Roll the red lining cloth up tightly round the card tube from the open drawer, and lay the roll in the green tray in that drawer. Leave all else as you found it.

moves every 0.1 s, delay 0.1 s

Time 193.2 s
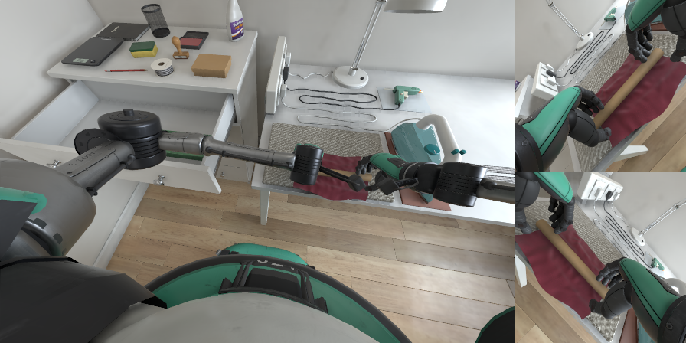C561 R582621302499600505489495599039t515520624i521574626m504574625r487575622l473577609e631529218 L540620309502600505457506410040t515480624i521426625m504425625r488425622l473423609e444568301

R493508482507500501500e500506483 L497508484506500497500e500501497
R496512485507500501500e500503490 L498511488506500497500e500510495
R498516489507500501500e501510492 L499516491506500497500
R499516493505500501500 L500515494505500498500
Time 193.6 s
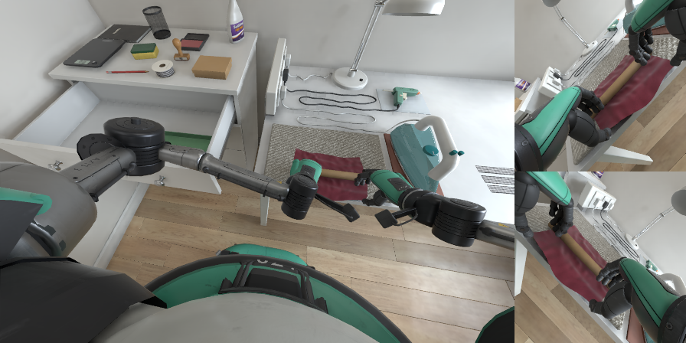C561 R580626296498599517489483598040t515519624i521574626m504574625r487575622l473577609e632533213 L539625303507599515458517411040t515480624i521426625m504425626r488425622l473423609e444572299

R500513497 L500513497503501499500
R500511498501500500500 L499511499
R500508499 L499508500
R500504500 L500504500500499500500
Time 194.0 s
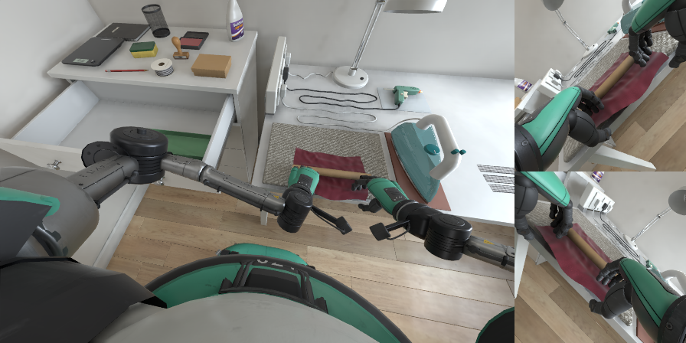C561 R580631294497598521489479597040t515519624i521574626m504574625r487575622l473577609e631539210 L539630302509598519458521412040t515480624i521426625m504425626r488425622l473423609e443574297

L500502500
Rm500501501
hold
R501502499500500500500 L499502500500500500500
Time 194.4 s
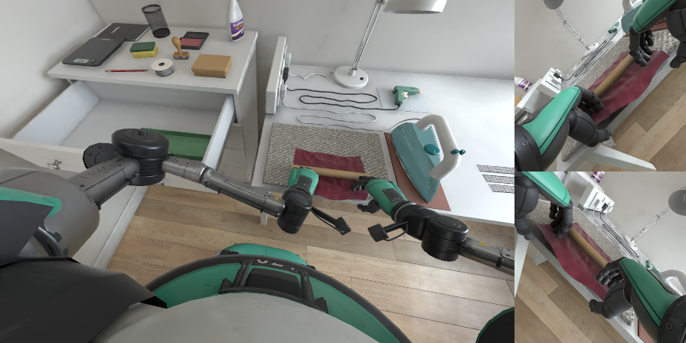C561 R580631295498598521489478597039t515519624i521574626m504574625r487575622l473577609e631539210 L539630302509598519459521411040t515480624i521426625m504425625r488425622l473423609e444574297

R502504496506500501500 L499503497505500498500
R502506494512500502500m500502501 L498505494510500495500m499500500
R501507494515500502500 L498506492512501494500m499501500
R500507495515500502500 L498505492512501495500e502506496
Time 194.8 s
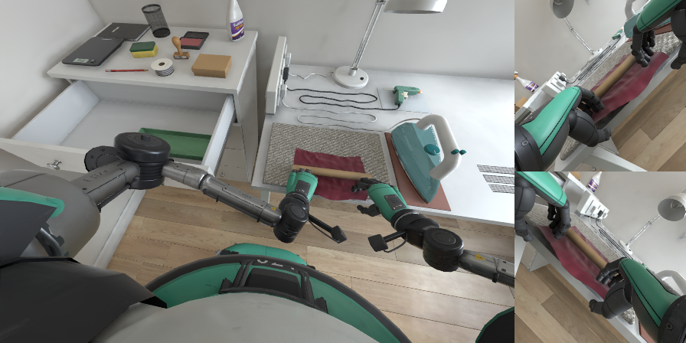C561 R580632294496594534489466593041t515519624i521574626m504576625r487575622l473577609e631539210 L539631301514595529460532414041t515481624i521426625m504423626r488425622l473423609e444576296

R500507495514500502500m500499500 L499505494511500495500m500503500e504505497
R500506496513500502500m500498500 L499504496509500495500m500504500
R500504497m500496500 L499502498505500497500
R500502498502500501500 L500501499502500499500m501504499
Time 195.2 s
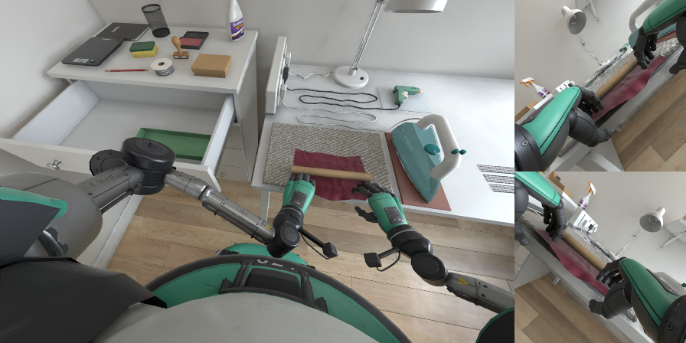C561 R580634293494585553490447584042t515519624i521575626m504578626r487575622l473577609e629547205 L538632299521588544463548421041t515481624i521425625m503424626r488425622l473423609e444579294

Rm500495499 Lm501504499
Rm500495499 Lm501504499
Rt500501500i500497500m500496499r500498500l500498500 Lt500498500i500501500m500504499r500502500l500502500
R500502500504500500500t500505500i500494500m500497499r500494500l500495500 L500501500502500499500t500495500i500504500m500506499r500505500l500505500
R500502501509500501500m500498499l500495500 L501501501506500497500t500495500m500506500l500505500
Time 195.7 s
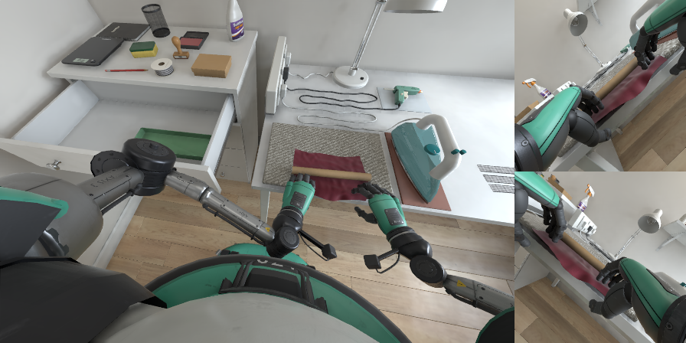C561 R580634293493584553490446584041t515519624i521575626m504577626r487574622l473577609e629547205 L538633299521587544463549421040t515480624i521426625m504425626r488425622l473424609e445579294

R500501500511500501500t500504500i500498499r500494500l500495500 L501500501507500497500t500495500i500504500m500501500r500505500l500505500
R500501498510500501500t500503500r500494500l500495500 L501499500505500498500t500496500i500504500m500499500r500505500l500505500
R499500498t500503500i500501500r500494500l500495500 Lt500496500i500504500r500505500l500505500
R499498499t500504500r500494500l500495500 L501498501501500499500t500496500i500504500r500505500l500505500
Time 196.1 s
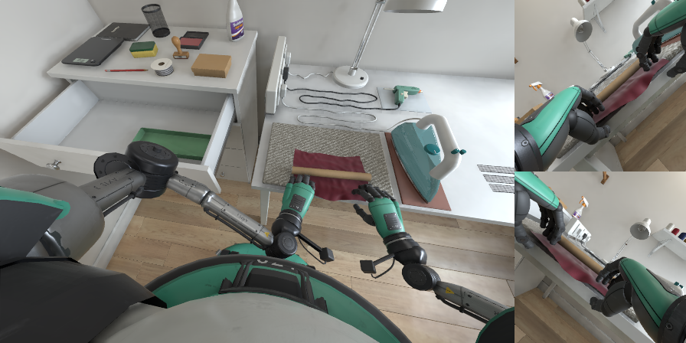C561 R580634293492575566491434574033t515525624i521571625m504575625r487566622l472569609e626553201 L539632300524582552465557426030t515474625i521431625m504427625r488433622l473431609e445580293

R500496501496500500500t500504500r500493499l500495500 L501497501t500495500i500504500r500505500l500505500
R500495502492500499500t500504500r500493499l500495500 L501497501499500500500t500496500i500504500r500505500l500505500
R499496502492500499500t500504500r501494499l500495500 L501497501498500501500t500496500i500504500r500505500l500505500
R499496502493500499500t500503500r501495500l500495500 L501497502498500501500t500495500i500504500r500505500l500505500
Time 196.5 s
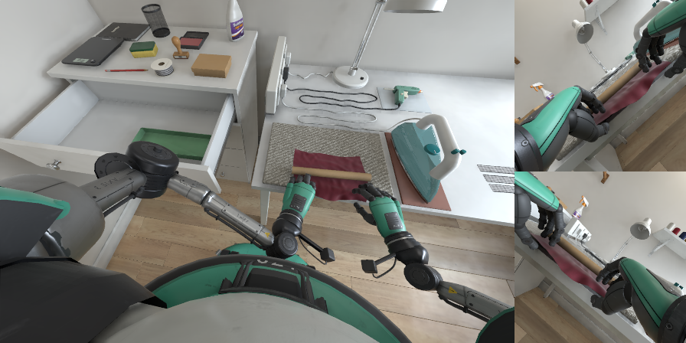C561 R579632293493580560490439579029t515530624i521572626m504575625r487559622l472563609e628549203 L539631300524582551465557425022t515469625i521436625m504426625r488439622l472437609e445580293

R499496502494500499500t500503500r500495500l500495500 L501497502498500501500i500504500r500505500l500505500
R499496503495500500500t499504500r500495500l500495500 L501496502497500502500t500495500i500504500r500505500l500505500
R499496502495500500500r500495500l500495500 L501496502497500502500t500495500i500504500r500505500l500505500
R499496501495500499500t500504500r500495500l501495500 L500497501497500502500t500495500i500505500r500505500l500505500
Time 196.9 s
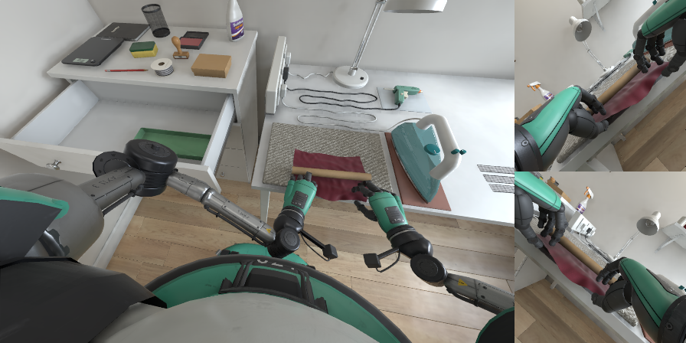C561 R579631294493585553490447584025t515534624i521572626m504575625r487553622l472556609e629545206 L540630301522585548464553423015t515463625i521441625m504426625r488445622l472444609e445579294

R500498501496500499500t500504500r500495500l501495500 L500498500497500501500t500495500i500505500r500505500l500505500
R500498501t500504500l500495500 L500498500497500501500t500495500i500505500r500505500l500505500
R500499500499500500500t500504500 Lt500494500i500505500r500504500
Rt500504500l500498500 Li500506499
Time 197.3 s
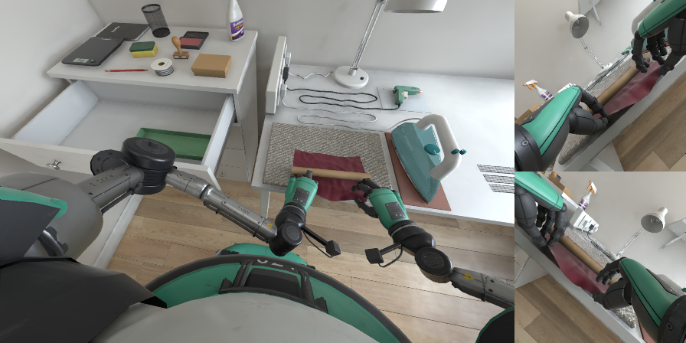C561 R579630294494587549490451586020t515538624i521572626m504575625r487548622l472550609e630543207 L540629301521587544463549421008t515459625i521445626m504426625r488451622l472450609e445578294

Rt500504500 Lt500494499i500508498
Rt500505500 Lt501488496i499510497m500505499r500493500l500493500
Rt500505500 Lt502476491i498515495m500508499
Lt504466484i497520491m501510497
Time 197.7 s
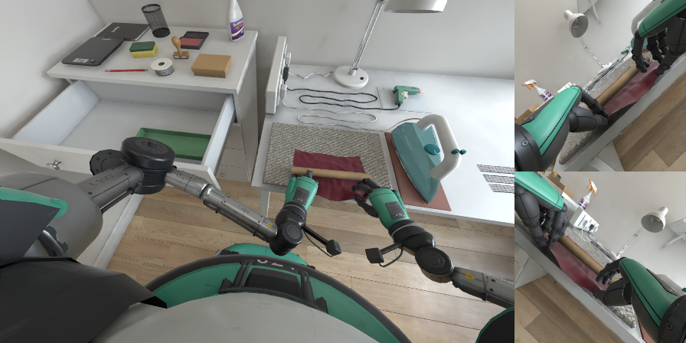C561 R579630294494587548490451587015t515543625i521572626m504575625r487547622l472549609e630543207 L540629301521587544463549421005t514458625i522447627m504429625r488450622l472448609e445578294

Rt500503500i500498500r500504500l499503500 L500500500t506467485i498521491m501508498r500499500l500499500
Rt501510495i500492498m501496499r500520500l500519500
Rt502522490i500485497m501491499r500518500 Lm500505499
Rt503527487i499483496m500490498r500512500l501513500 Lm500506498r500501500l500501500
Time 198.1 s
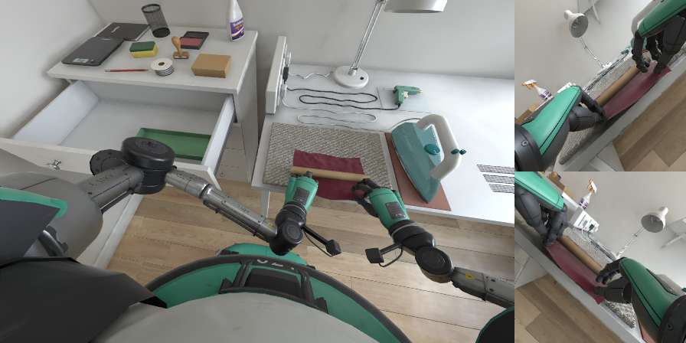C561 R579630294494587548490451587003t516552622i521567625m504573625r487559622l471559610e630543207 L540629301521587544463549421000t509443621i521453625m504433624r488447622l472445609e445578294

Rt502519490
Rt500487505i500500501m500501501r500497500l500496500
Rt501487505i500496500m500498501r500494500l500494500
R498498500499500500500t501476505i500497500m500496501r500498500l500499500 L500499500499500500500
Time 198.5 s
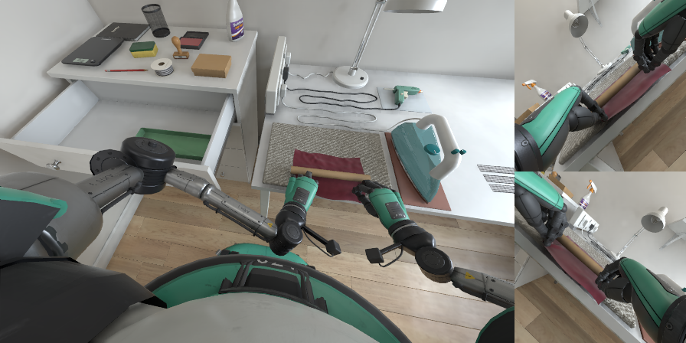C561 R579630294494587548490451587000t514558620i521566625m504566624r487565622l472566610e630543207 L540629301521587544463549421000t509443621i520453625m504433624r488447622l472446609e445578294

R494495501t500475502i500503500m500501501r500506500l501507500 L500497501498500501500
R492493501499500500500t500481500i500506500r500508500 L500495502497500502500e501494505
R494493499t500488499i500505500m500504500 L500494502496500502500
R497494498499500500500i500502500 L501493502496500502500
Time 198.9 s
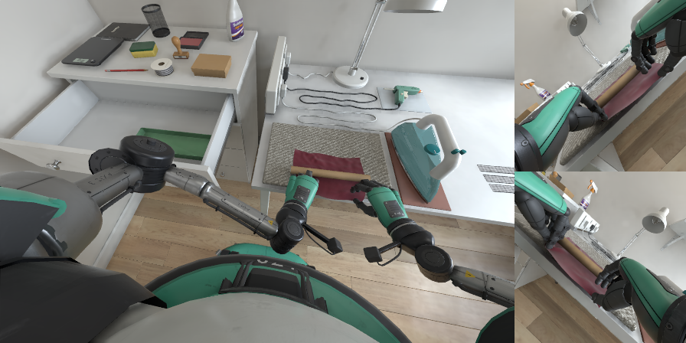C561 R577628294494588547490452587023t515529624i521567625m504567625r487568622l473570610e630541208 L540628301519589541462545419000t509443621i520453625m504433624r488447622l472446609e445576296

R498496496t500497500 L501493503496500502500
R500497496 L500493504496500501500
R500499496502500500500 L500492504497500501500
R500501496503500500500 L500493503498500501500
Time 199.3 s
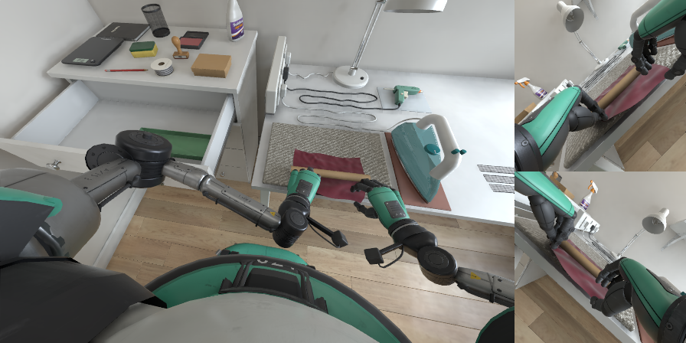C561 R576627293494588547490453587028t515525624i521568625m504568625r487569622l473570609e631539209 L540625303517592536461540417000t509443621i520453625m504433624r488447622l472446609e444575297

R500503495504500500500 L500497501499500501500
R500504496505500501500 L500499500
R500505496506500501500
R500505496505500501500
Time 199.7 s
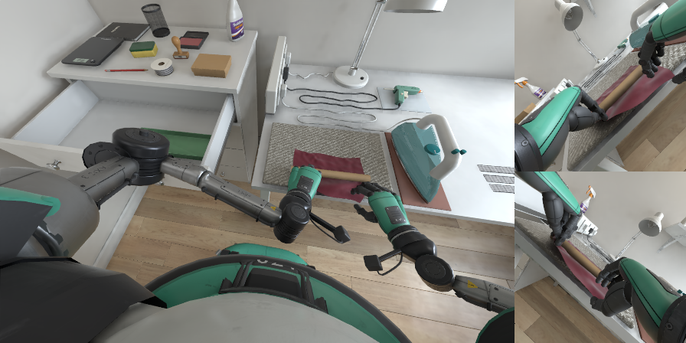C561 R576628291493585553490447584028t515525624i521568625m504568625r487569622l473570609e630542207 L540624303516593534460538416000t509443621i520453625m504433624r488447622l472446609e444574297

hold
hold
L500500500
hold
R497501502501499500500
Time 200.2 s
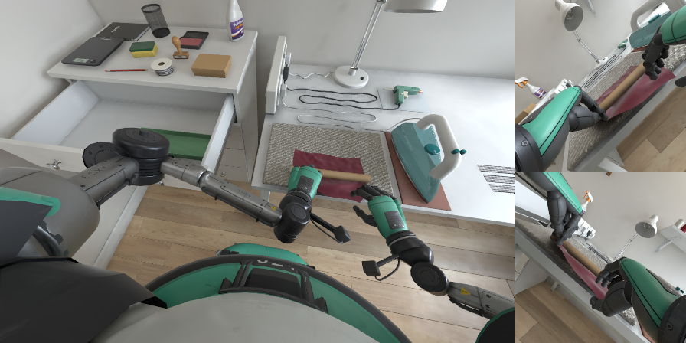C561 R576629290493583555490444582028t515525624i521568625m504568625r487569622l473570609e630544206 L540624303516593534460538416000t509443621i520453625m504433624r488447622l472446609e444574297

R492503505503497500500
R488505506504496500500
R487506507504496500500
R489504508504496501500
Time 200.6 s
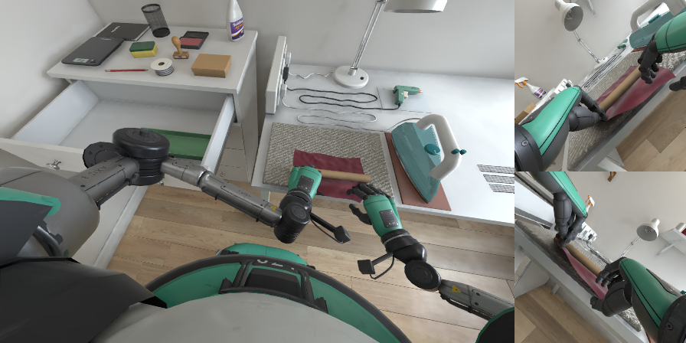C561 R572631293490580559487441579028t515525624i521568625m504568625r487569622l473570609e627552202 L540624303516593534460538416000t509443621i520453625m504433624r488447622l472446609e444574297

R492502509
R496499509
R500497507
R503496506
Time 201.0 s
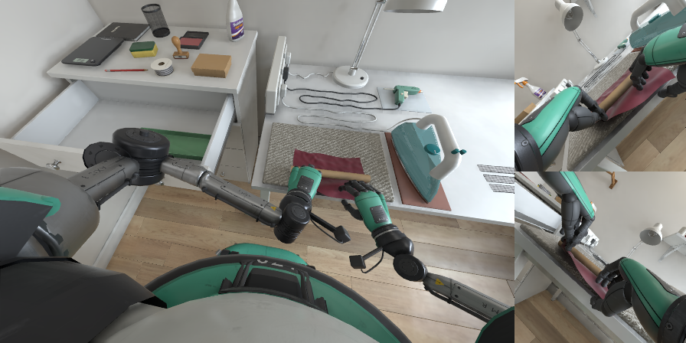C561 R569631296488579560485438577028t515525624i521568625m504568625r487569622l473570609e625556201 L540624303516593534460538416000t509443621i520453625m504433624r488447622l472446609e444574297

R506496506
R508497504
R510497502
R509497501t497504499
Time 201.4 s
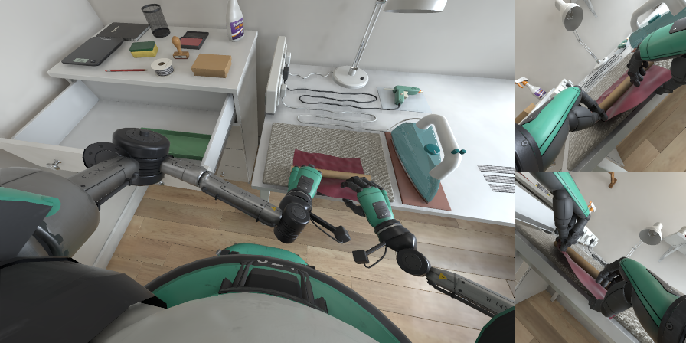C561 R572630298488579560485439578032t518522625i521568625m504568625r487569622l473570609e627553202 L540624303516592534460538416000t509443621i520453625m504433624r488447622l472446609e444574297

R508498501t497505499
R505499500t499501500
hold
hold
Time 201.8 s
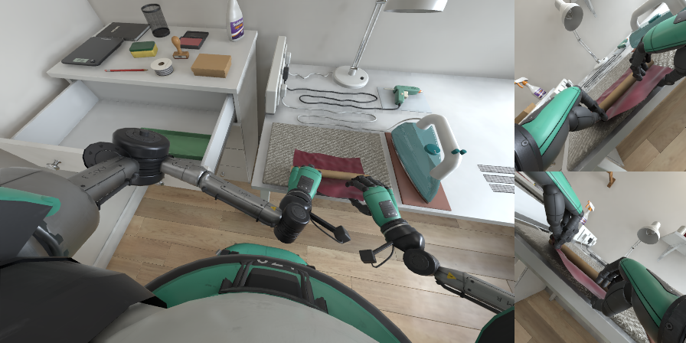C561 R575629298488579560485438577028t515526624i521568625m504568625r487569622l473570609e627551203 L540624303516593534460538416000t509443621i520453625m504433624r488447622l472446609e444574297

hold
R502500497t500505500i500495500m500495500r500494500l500495500
R503499495
R502498495i500495500m500495500r500494500l500495500
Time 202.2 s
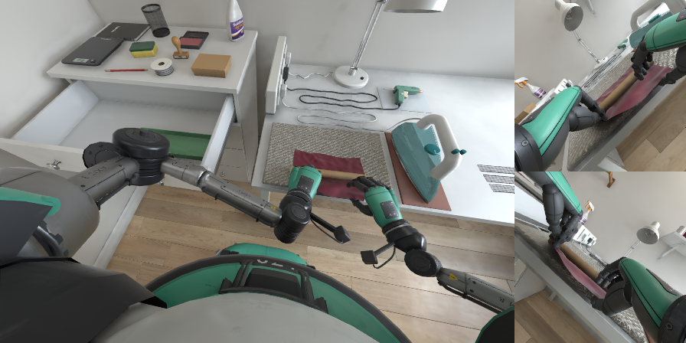C561 R576629297488579560485438577021t515529624i521565625m504565625r487564622l473567610e628550204 L540624303516593534460538416000t509443621i520453625m504433624r488447622l472446609e444574297

R501498497t500504500i500495500m500495500r500494500l500494500
R501499499499500499500t500504500i500495500m500495500r500494500l500494500
R501500500498500499500t500504500i500495500m500495500r500494500l500494500
R501499500498500500500t500504500i500495500m500495500r500494500l500494500
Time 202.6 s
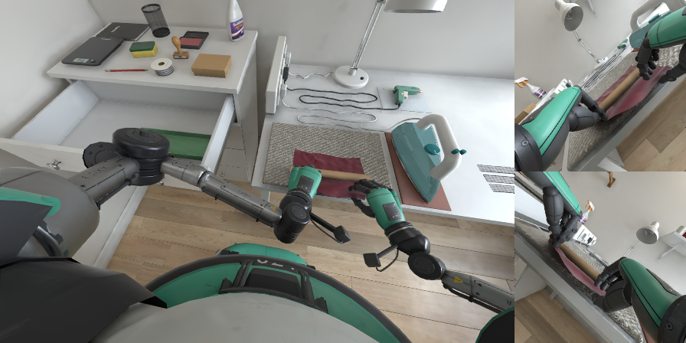C561 R576629296489580559485440578011t515533624i521559625m504559625r487557622l473560610e628548204 L540624303516593534460538416000t509443621i520453625m504433624r488447622l472446609e444574297

R501499500498500500500t500504500i500495500m500495500r500494500l500494500
R501499500498500500500t500504500i500495500m500495500r500494499l500494500
R501499501498500499500t500504500i500494500m500495500r500494499l500494500
R501497502496500499500t500505500i500494500m500495500r500495500l500495499
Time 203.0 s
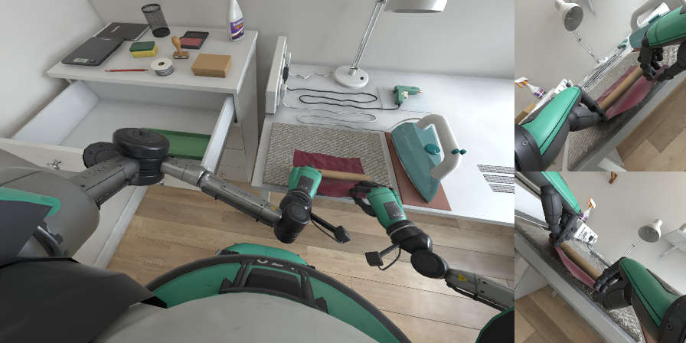C561 R577629296489582557485442580000t515538624i521553626m504553625r487550621l472552610e629546205 L540624303516593534460538416000t509443621i520453625m504433624r488447622l472446609e444574297

R500495502494500499500t500503500i500494498m500495500
R500493504491500498500i500497499m500499500
R501492505489500498500t501514495i499492497m500497498
R501492505489500498500t503526489i498486494m501494496
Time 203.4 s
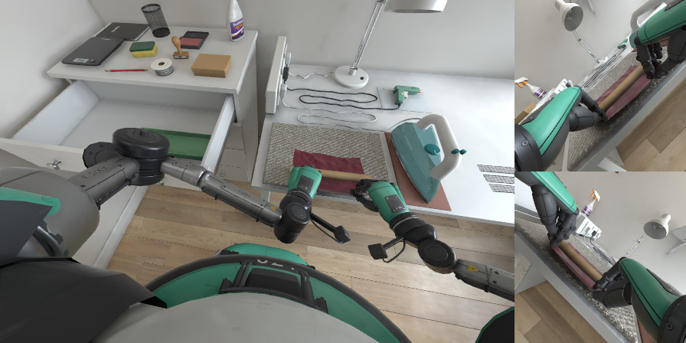C561 R577626298491588546484453587000t515538625i521549625m504549625r487547622l472549609e631539209 L540624303516592534460538416000t509443621i520453625m504433624r488447622l472446609e444574297

R501493505490500498500t504533485i498482492m501492496
R500496503493500499500
Rt504531485
hold
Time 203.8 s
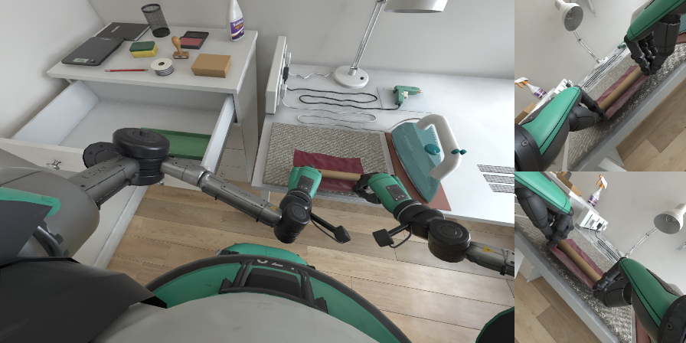C561 R577625299492593537483463591000t514540624i521549625m504549625r487547622l472549609e631536211 L540624303516593534460538416000t509443621i520453625m504433624r488447622l472446609e444574297

hold
hold
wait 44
R501496504494501496500 L501497503495499505500
R502493508489501492500 L502495507490499509500
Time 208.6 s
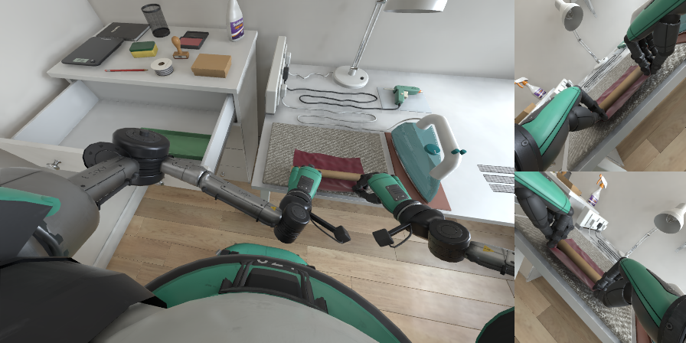C561 R578624299495594534483466592000t514541624i520549625m504549625r487547622l472549609e631536211 L540624303513594532460535415000t509443621i520453625m504433624r488447622l472446609e444574297

R502492510486501493500 L502494509487499509500
R503494511485501496500 L502494509487499507500e504489507
R502494512485500498500 L502494510486500506500
R502495513485499500500 L502494512485500504500
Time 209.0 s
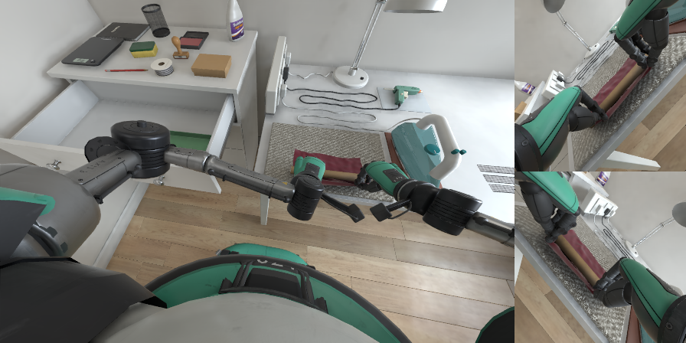C561 R579622303502599513482488598000t514541624i520549625m504549625r487547622l472549609e630546210 L541622307502599513458512410000t509443620i520453625m504433624r488447622l472446609e446570300

R501497514485499502500m501492496 L501495514485500503500t509480490
R502498514485499503500 L501497515486500502500
R502499514486500502500 L501499515486500502500
R502500514487500502500 L501499514486500502500
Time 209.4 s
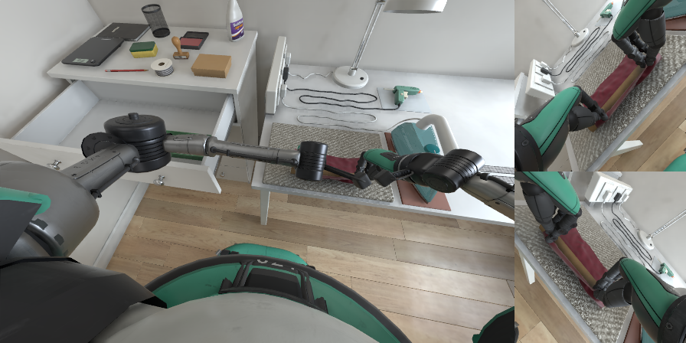C561 R580621308498600493481507598000t514541624i520549625m505549625r487547622l472549609e628556214 L541620311499600493457494410000t509443620i520453625m504433625r488447622l472446609e446568301

R502500513487500502500 L502499513487500502500
R502500513488500502500 L502500513488500502500
R502501511489500501500 L501501512489500502500
R502501509490500501500 L500501510491500501500
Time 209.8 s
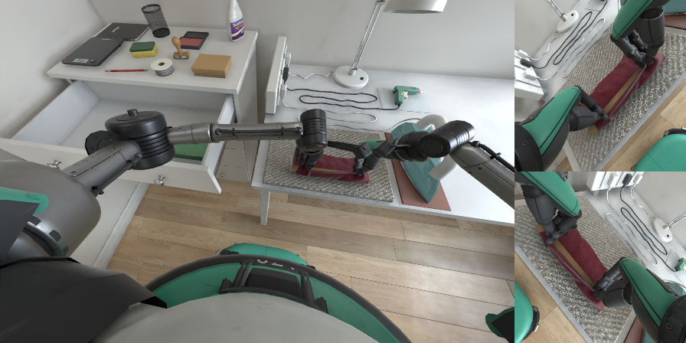C561 R580621313495596474481524595000t514541624i520549625m505549625r487547622l472549609e623566224 L542620316495596474458475413000t509443620i520453625m504433625r488447622l472446609e448567302

R501500506493500501500 L500501506494500501500
R500500503 L500500503
L500499500499500500500
hold
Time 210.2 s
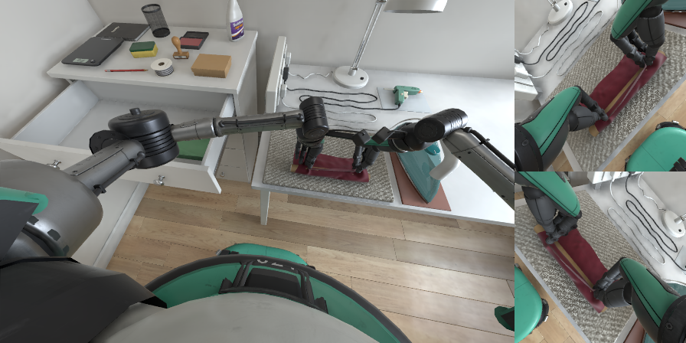C561 R580621315494594466480532593000t514541624i520549625m505549625r487547622l472549609e620570231 L543620318494594466458467415000t509443620i520453625m504433625r488447622l472446609e450566302

hold
hold
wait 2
R501501502492500501500 L500500504493499502500e505495502
R502502504485500502500 L500499507485499503500
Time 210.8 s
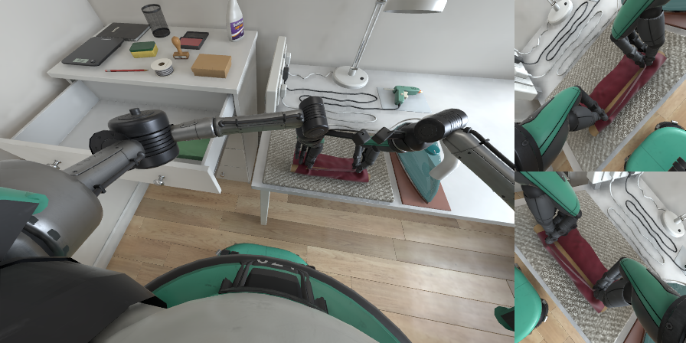C561 R580622315494593465481533592000t514541624i520549625m505549625r487547622l472549609e619570233 L543620318494594465458466416000t509443620i520453625m504433625r488447622l472446609e451566302

R501502506482500503500 L501498509482500503500
R500502505483499503500 L501498508483500502500
R500500502489499502500 L500498505489500501500
hold
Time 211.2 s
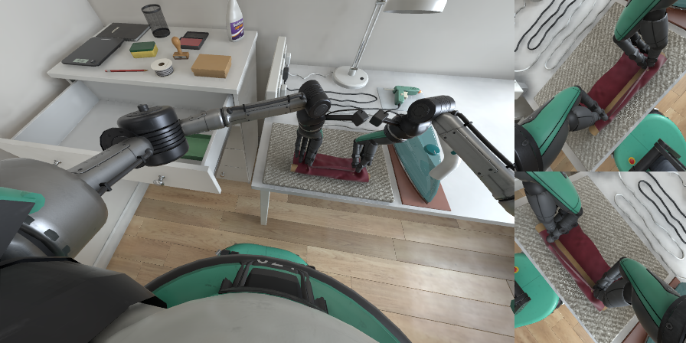C561 R580622316490582443478554581000t514541624i520549625m505549626r487547622l472549609e614573243 L543619320491582443461445426000t509443620i520453625m504433625r488447622l472446609e456565302

L500499499
hold
hold
hold
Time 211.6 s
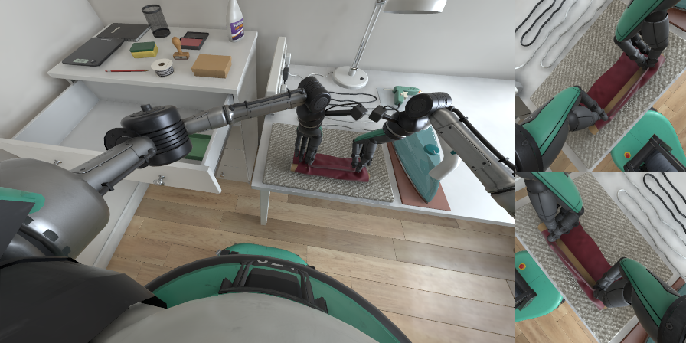C561 R581622316490581442478555580000t514541624i520549625m505549626r487547622l472549609e614573244 L543619321491581442461444427000t509443620i520453625m504433625r488447622l472446609e457565303

R500500501 L500500501
R501501502503500499500t504525488i499486494m499494496r500503500l499502501 L500502503502500500500t508488494i499510496m500504499r499496501l499496501
R501502504505500499500t503507496i500501499m499506499r500510501l498510502 L500504505505501499500t505514503i501491501m500494500r499484502l498486502
R501502505507500499500t502488500i501516501m499515500r500519500l499519501 L501505507507501499500t505535505i501467502m500486500r500474501l499476502
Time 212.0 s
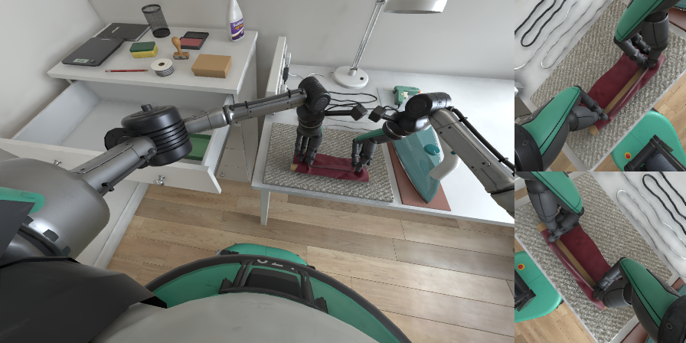C561 R581622317491582444479553582000t514541624i520549625m504550625r487548622l472550609e614573243 L543620322491582444460446426000t509443620i520452625m504432625r487445622l472443610e457565302

R501501506508500498500t501482501i500518501m500520501r500519500l501520500 L501505508508500499500t504547504i501463501m500483500r501473499l501474500
R501501507510500498500t501479501i500517500m500515500l501512499 L501504509510500498500t508546502i500465499l501484499
R501501507511500499500t500490500r500507500l502506499 L501503509511500498500t503523499i500486498r500491498l502491498
R501502507511500499500i500503499 L502503509510500498500t501507499i500496499l501495498
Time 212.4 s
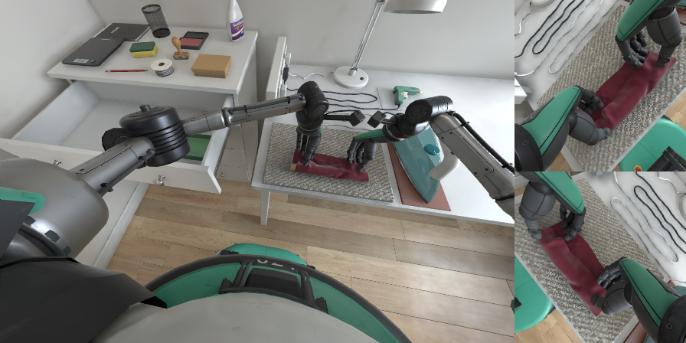C561 R581624320493589455480542588030t515524624i521568626m504569625r487569622l472570610e615573239 L544623326493589456459457420060t515490625i521415625m504415625r488416622l471416611e455565302

R501502507510500498500t500501500 L502502509510500498500i500501501
R500497506511500498500l500501500 L501497508512500498500
R500492505513500498500 L501491506513500498500t500499500
R500486502514501498500m500499500 L499485503513500498500e490493504
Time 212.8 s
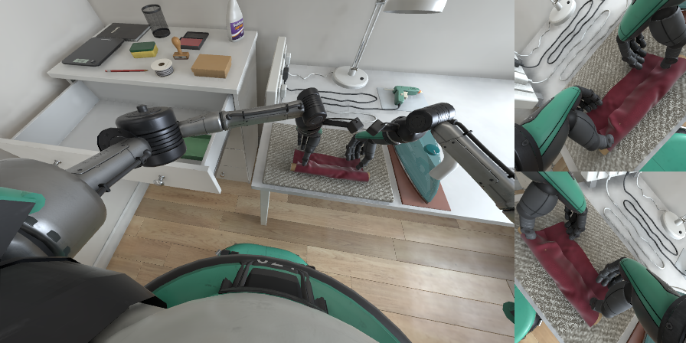C561 R582623324495596471480528594032t515523624i521570625m504571625r487571622l473572609e617572234 L544622330496596471458472414063t515493624i521415626m504415625r487414621l472412609e452565303

R497484498515501498500 L494480501513500498500e486491505
R491489492516502499500 L483479495511500498500
R484496486516503500500 L472480489508500499500
R479500482516504501500 L466480486507500499500
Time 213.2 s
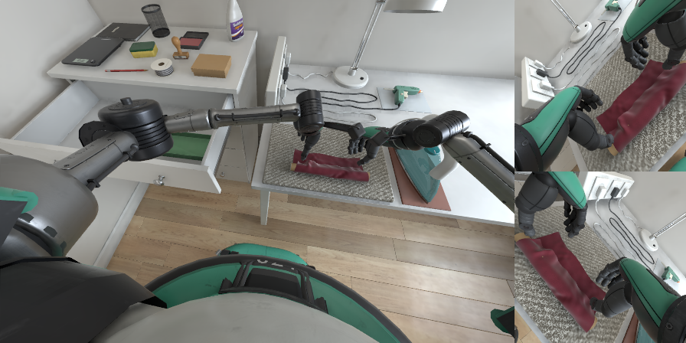C561 R579618323497600494483506598031t515523624i521570625m504570625r487571622l473573609e621569224 L539614330498599489457489410062t515492624i521415626m504415625r487414621l472412609e442562304

R477501481516504501500 L463480485506500499500
R477502481516504501500 L462481484505500500500
R477503481516504501500 L464483485505500500500e464490493
R477503481516504501500 L477489490
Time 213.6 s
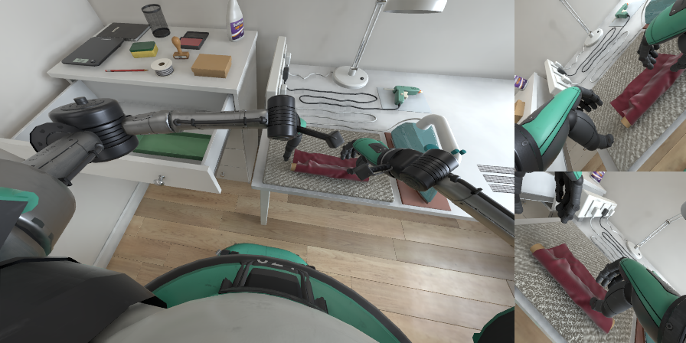C561 R570619316497598519489481598031t515523624i521570625m504570625r487571622l473573609e621570211 L524606324500600499457499410062t515492624i521415626m504415625r487414621l472412609e425559301

R478503482516504501500e482518468
R479504482516504500500
R481504483515504500500
R488503489509503500500
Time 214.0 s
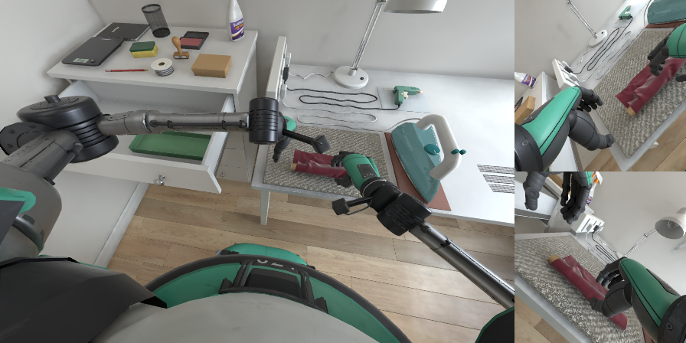C561 R559620309497591542495458591031t515523624i521570625m504570625r487571622l473573609e610578195 L520604322500600500457500410062t515492624i521415626m504415625r487414621l472412609e423558301

hold
hold
hold
hold
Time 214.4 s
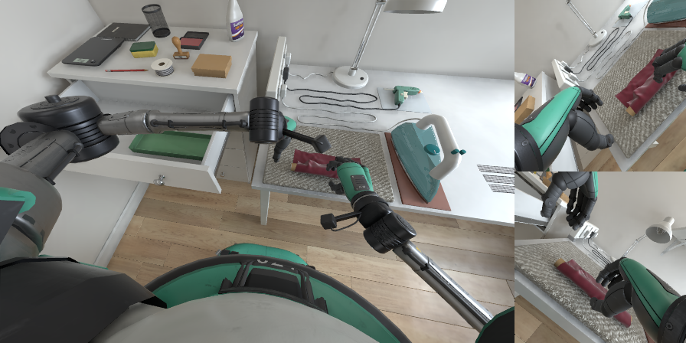C561 R558620307498588547496453588031t515523624i521570625m504570625r487571622l473573609e608580193 L520604322500600500457500410062t515492624i521415626m504415625r487414621l472412609e423558301

hold
Rt504502501i500504501m500501501
Rt528515498i502524500m500514504r500505501l500501500
Rt548535485i504549491m499539503r499519502l497509499
